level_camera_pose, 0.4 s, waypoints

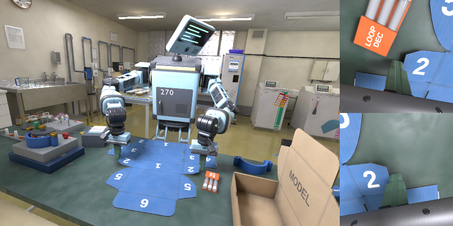R -226 427 701, 0 100 0, -99 0 14, 0. L 171 425 644, 0 100 0, -99 0 14, 0. Base. Camera 449, 2 27 96, 100 -6 0
R444607425500600500401500514000 L543606411500600500401500514000 B500500500

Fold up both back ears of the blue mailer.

R446604425499600499401500514000 L540604411499600500401499514000
